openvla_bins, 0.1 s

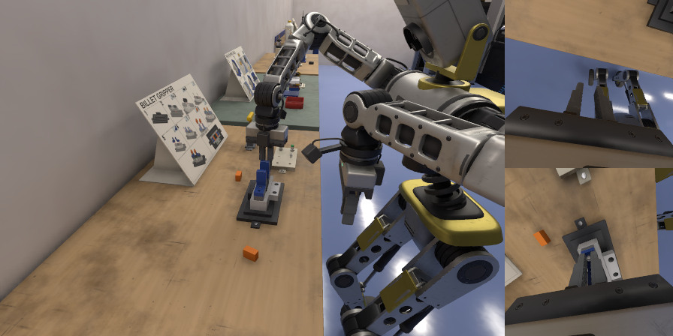R 41 -10 883, 0 88 48, 94 15 -29, 9. L 185 89 579, 0 88 48, 18 -47 86, 21. Base. Camera 507, 0 -88 -48

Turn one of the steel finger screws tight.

128 128 128 128 129 128 55 128 128 128 128 128 128 49 128 128 128
